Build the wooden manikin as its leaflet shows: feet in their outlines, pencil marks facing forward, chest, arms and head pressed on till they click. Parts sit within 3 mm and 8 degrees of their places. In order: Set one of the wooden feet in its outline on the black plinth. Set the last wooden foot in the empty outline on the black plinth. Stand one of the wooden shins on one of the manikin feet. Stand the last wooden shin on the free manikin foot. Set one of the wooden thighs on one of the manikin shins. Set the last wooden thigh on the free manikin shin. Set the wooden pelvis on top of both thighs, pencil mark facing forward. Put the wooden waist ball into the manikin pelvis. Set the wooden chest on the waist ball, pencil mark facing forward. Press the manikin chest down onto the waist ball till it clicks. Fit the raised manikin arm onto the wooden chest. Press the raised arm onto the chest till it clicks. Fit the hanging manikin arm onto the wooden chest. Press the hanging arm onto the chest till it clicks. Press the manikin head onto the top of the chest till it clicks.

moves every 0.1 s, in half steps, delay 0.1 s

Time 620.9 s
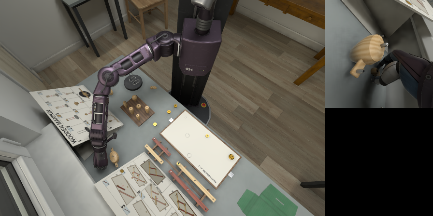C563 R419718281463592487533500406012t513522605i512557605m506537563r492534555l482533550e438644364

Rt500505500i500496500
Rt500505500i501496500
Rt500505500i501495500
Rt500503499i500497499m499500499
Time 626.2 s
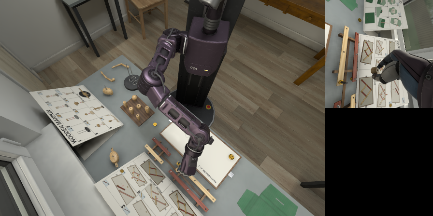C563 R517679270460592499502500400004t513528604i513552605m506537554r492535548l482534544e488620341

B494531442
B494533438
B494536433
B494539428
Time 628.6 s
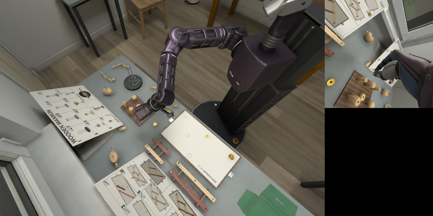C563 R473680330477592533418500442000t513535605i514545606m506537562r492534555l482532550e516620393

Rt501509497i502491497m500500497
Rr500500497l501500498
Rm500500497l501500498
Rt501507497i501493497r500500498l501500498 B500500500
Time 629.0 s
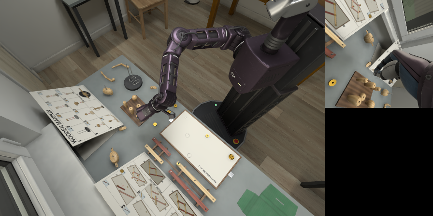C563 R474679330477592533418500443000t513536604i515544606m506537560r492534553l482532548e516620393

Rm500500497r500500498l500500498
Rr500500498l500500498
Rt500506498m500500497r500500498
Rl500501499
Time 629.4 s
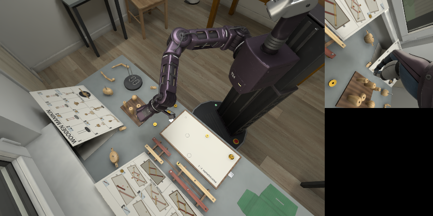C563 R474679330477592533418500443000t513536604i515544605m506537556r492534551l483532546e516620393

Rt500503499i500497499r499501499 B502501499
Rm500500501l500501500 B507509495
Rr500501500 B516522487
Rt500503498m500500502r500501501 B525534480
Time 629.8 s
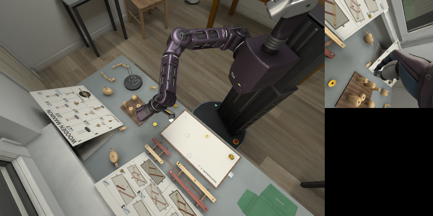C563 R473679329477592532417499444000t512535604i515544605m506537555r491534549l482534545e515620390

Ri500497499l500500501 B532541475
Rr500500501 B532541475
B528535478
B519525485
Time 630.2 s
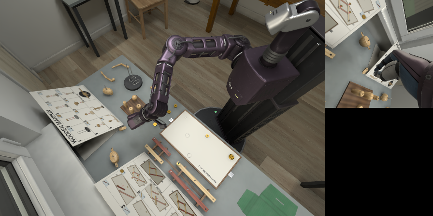C563 R463680320479592535414500449000t512535603i515544605m506537557r492535550l482534546e510620380

B509512493
hold
hold
hold
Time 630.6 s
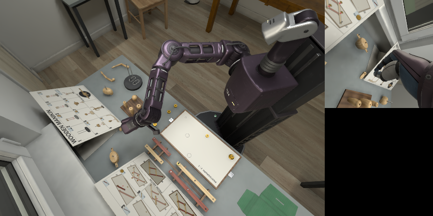C563 R459679316480592535413500451000t512535603i515544605m506537557r492535551l482534546e507620376

hold
hold
hold
hold
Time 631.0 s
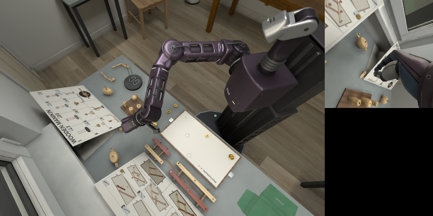C563 R459679317480592535413500451000t512535603i515544605m506537557r492535551l482534546e507620376

R493516504503498503500t500501500i500499500m500500501
R481536508505498503500t500490501i499509501m500499503r500500502l500500501
R469560515509496505500t500477501i498522501m500500504
R463572518511494507500t500473501i498526500m500500505l500500501
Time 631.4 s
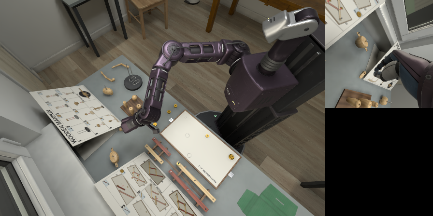C563 R457683318479591536413500450000t512533604i515546606m506537558r492535551l482534546e507623376

R460580520512494508500t500481500r500500502l500500501
R455586521512494508500l500500501
R455582521512494508500i500502499r500500502l500500501
R460578520511494507500l500500501
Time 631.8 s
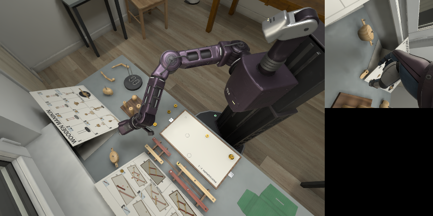C563 R447700322473586543415500447033t512508604i513571606m506537563r492534554l482534548e507637372

R467562517509494508500t501500500l500500501
R476548512508496506500r500499501l501499502
R487526506
hold
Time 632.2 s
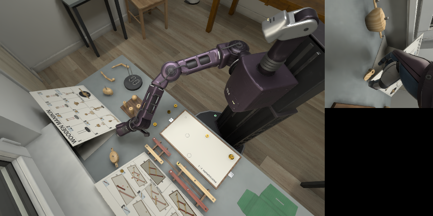C563 R441712326468582548417500444033t513508604i513571605m506537563r492534555l482533550e508646369

hold
hold
hold
R498508504500508500500
R495518509500516500500
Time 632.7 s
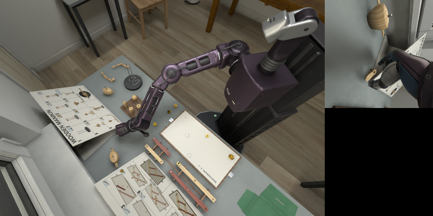C563 R441712326468582547417500444033t513508604i513571605m506537563r492534556l482533550e508646369

R495524509500516500500
R495520509500512500500
R495518509
R495514509
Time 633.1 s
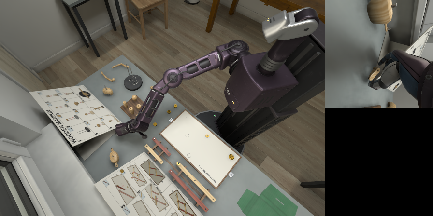C563 R439717328473582550412500453033t513508604i513571605m506537563r492534556l482533550e510651365

hold
hold
R503502503498498507500
R504500502494494512500e490498532
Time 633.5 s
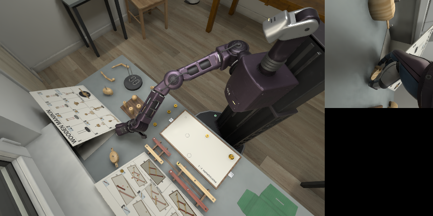C563 R439718329473582550412500453033t513508604i512571605m506537563r492534556l482533550e511652365

R503500503494494512500
R501500502
Rt501501500
R500502500500500500500
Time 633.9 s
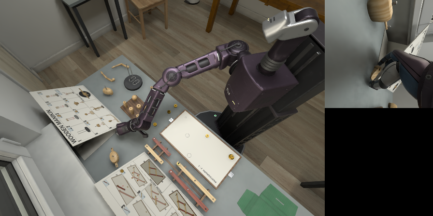C563 R439717329466582547414493450033t512507604i513571605m506537563r492534556l482533550e509652369

hold
Rt502501500
R503500500t501506500i500495500
hold
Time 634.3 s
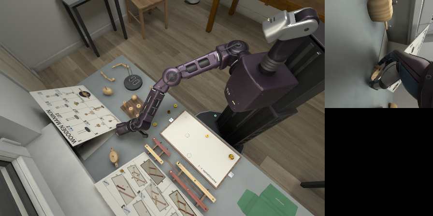C563 R439718329467582547413493450034t511507604i513571605m506537563r492534556l482533550e509652369

Ri500495500
Rt502505500i500495500
Ri500495500
Rt501504500i500495500
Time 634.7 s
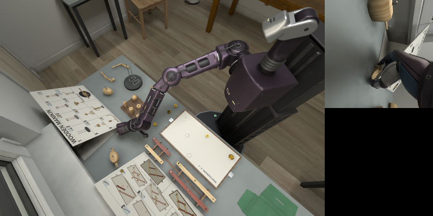C563 R439718329466582547414493450026t511512604i513565605m506537563r492534556l482533550e509652369

Rt501501500i500499500
Rt502506500i501495499m500500498r500500499l500500499
Rm500500497r500500497l500500498
R502498499t502507499i501494499
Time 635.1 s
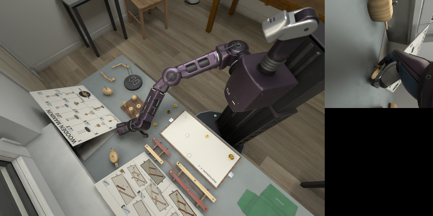C563 R439718329466582547414493450024t511513604i513562605m506537562r492534555l482533550e509652369

R503498495t502507499m500500497l500500498
R507498489m500500497r500500498l500500498
R515500483i500494499r500500498
R522500477500496500500t502504500m500500498l500501498
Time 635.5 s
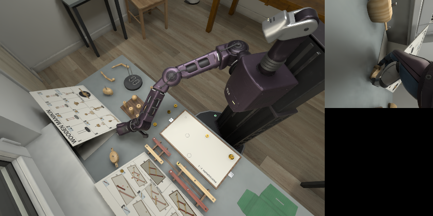C563 R439717328466582547414493450019t511517604i513560605m506537558r492533552l482533547e509652368

R531500475500488500500t502504500m500500498r500501498
R536500478500480500500i500496500e493498529
R537498485500470500500t501503500i500497500l500501499
R538498490500464500500
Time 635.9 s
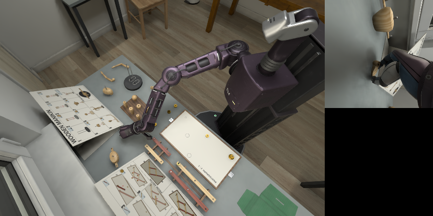C563 R445717323462582544419493442012t512521604i513555604m506537556r492534550l482534545e508651373

R539498494500460500500t500502501i499499501m499500507r500499506l500499505
R539500494500460500500t500502501i500499501
R539498494500460500500t500503501i500498501
R538500492500462500500t500505500i501495500m500500502
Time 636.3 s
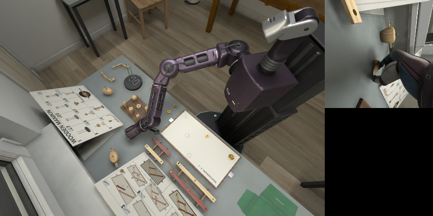C563 R451717322453581534435493425010t513523604i513554605m505536561r492533554l482533549e506649380

R536500494500460500500t500506500i500495500
R536500494499460498500t500502500i500497500e497486534
R535500495499464498500t502505498i501494498m500500499r500501499l500500499
R529500494500470500500t501506498i501493498m500500497r500500498l501500498
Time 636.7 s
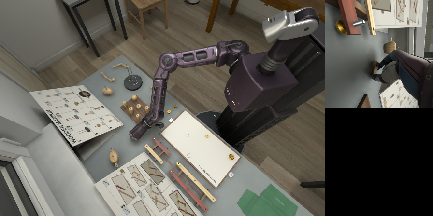C563 R458717320445581520457493410005t511526605i513552606m505536563r492533556l482533550e506647388

R519500498500482500500t501507498i501492498r500500497
Rm500500497l501500498
Rt502505499m500500497r500500498l500500498
Rr500500498l500500498
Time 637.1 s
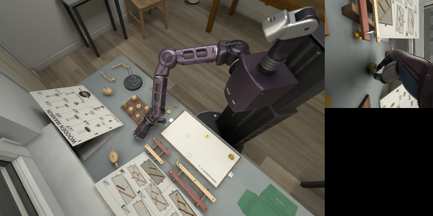C563 R462717319443582511470493405000t511530603i514547605m505537560r492534553l483533548e505645392

Rm500500498
Rt501502499i500498499m500500499
Rt500499500i500501500m500500501r500500501l500500501
Rt500497500i500502500
Rt500495500i499504500
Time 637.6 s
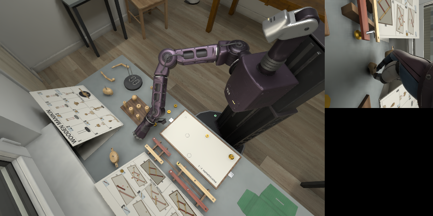C563 R462717319443582511470493405000t511530603i513548605m505537558r492533552l482533547e505645392

Rt501490501i499511500m500500501r500500501l500500501
Rt502488501m500500502r500500502l500500501
Rt502489501m500499503l500500501
Rt501497500m500500502l500500501
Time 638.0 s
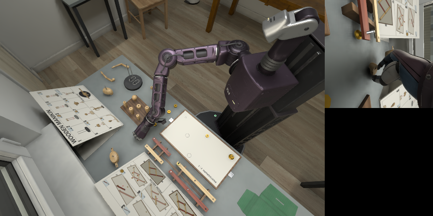C563 R462717319443582512470493405015t512519604i513557605m505537560r492533554l482533548e505646392

Rt500502500m500500502r499500501l500500501
Rl500500502
R503490497r500500501
R506474498500500497500
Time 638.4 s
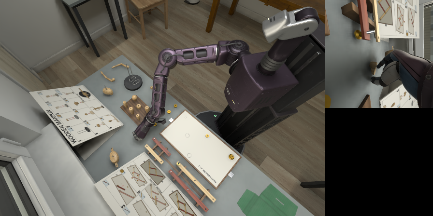C563 R462717319443582511470493405016t512519604i513559605m505536562r492533555l482533549e505646392

R506460498498502488500
R506454501493504475500
R501458502489504465500
R500466503488504460500
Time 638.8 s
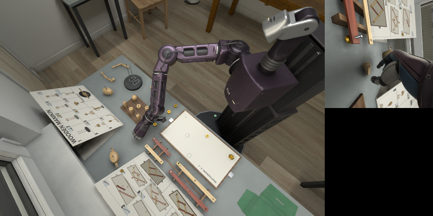C563 R463711319450586511469493405015t512520604i513559605m505536562r492533555l482533550e505639392

R498474501490504462500e503440485
R500484503491504464500e502458480
R497490503491504466500e501482489
R497498503489506465500e499526514
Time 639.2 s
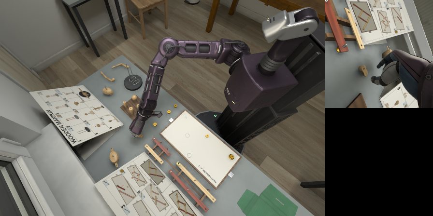C563 R463706320477597504464496407015t512520604i513559605m505536562r492533555l482533550e505628390

R498506504488506463500
R502516509487504459500
R502520509487504459500
R502524509488504460500
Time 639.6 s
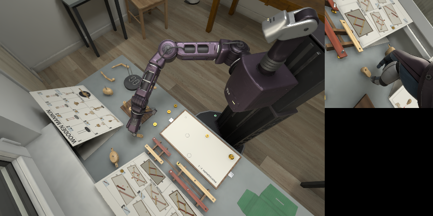C563 R463708321499600498460497408015t512520604i513559605m505536562r492533555l482533550e505637394

R502522506489504465500
R503514503492502478500
hold
R502500499
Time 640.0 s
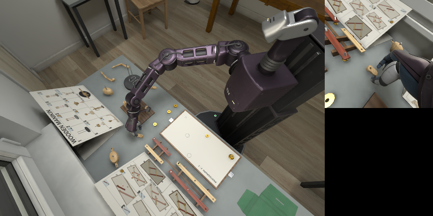C563 R464712322522597490458500409015t512520604i513559605m505536562r492533555l482533550e506649393

hold
hold
R504506489500504500500
R511516476502512499500
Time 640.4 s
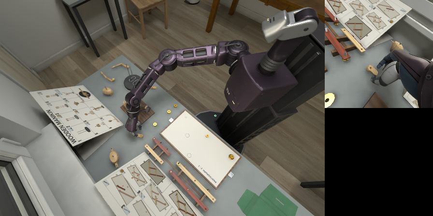C563 R463712322522597490458500409015t512520604i513559605m505536562r492533555l482533550e506649393

R513526471502512499500
R509530482501508502500
R503524495501504502500
hold
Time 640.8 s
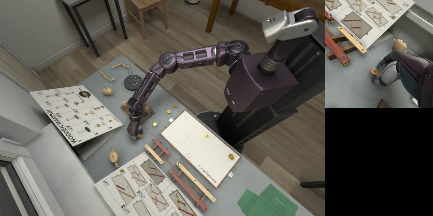C563 R465717318522597489452501412015t512520604i513559605m505536562r492533555l482533550e506650390

hold
R503500497500500500500
hold
Rt500505500i500496500
hold
Ri500496500
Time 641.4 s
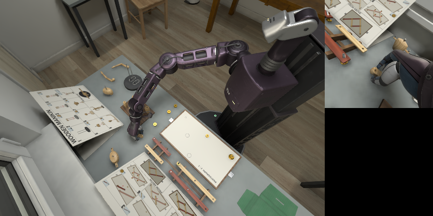C563 R465718318522597489451501413014t512520604i513558605m505536562r492533555l482533550e506651390

Rt500504500i500496500
Rt500504500i500496500
R502500499t500505500i500495500
Rt500505500i501495500
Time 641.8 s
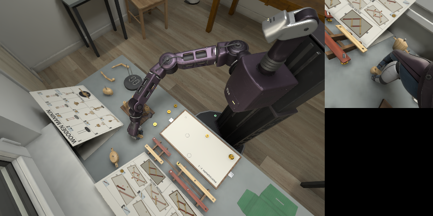C563 R465718318522597489451501413007t513525605i513553605m505536562r492533555l482533550e506651390

Rt500503499i500498499
Rt500508498i501494498m500500499r500501499l500500499
Rt501509497i501493497m500500497r500500497l501500498
Rt500509497i501493498
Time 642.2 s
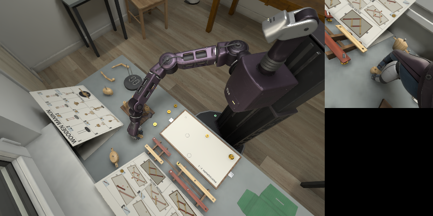C563 R465718318522597489451501413006t513525605i513552605m505537562r492534555l482533550e506651390

Rm500500497l501500498
Rm500500497r500500498l500500498
Rr500500498l500500498
hold
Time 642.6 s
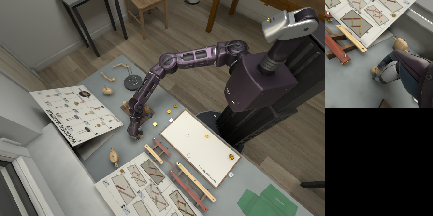C563 R465718318522597489451501413005t513527604i513552605m505537558r492533552l482533547e506651390

Rm500500497r500500498l500500498
hold
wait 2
Rm500501499r499501499l500501499
hold
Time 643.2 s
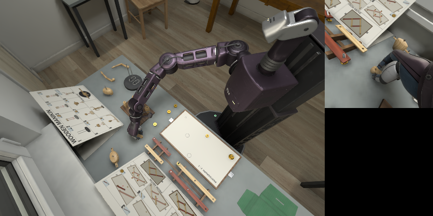C563 R465718318522597489451501413005t513527604i513552605m506538554r492534549l482534544e506651390

hold
R503488500
R503476500r500501499l500501500
R502476499t501506498e497480505
Rt501504499i501495499m500499501r500501501e498488501
Rm500499502l500499501
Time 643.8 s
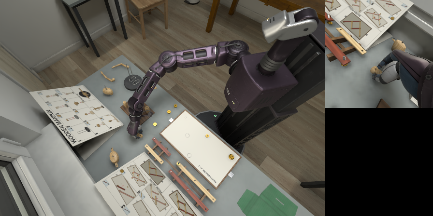C563 R465715318522597489451501413005t513527604i513552605m506538554r491535548l482535544e506649391

Rt500505499m500499503r500500502
Rl501499501
R502494499e500494500
R502484499e500482497
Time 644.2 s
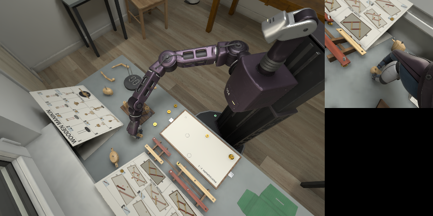C563 R465714318522597489451501413005t513526604i513552605m506536556r491535550l482534545e506648391

R502466499e502466499
R502452499e500454500
R504444499e498450504
R503450500e500454503
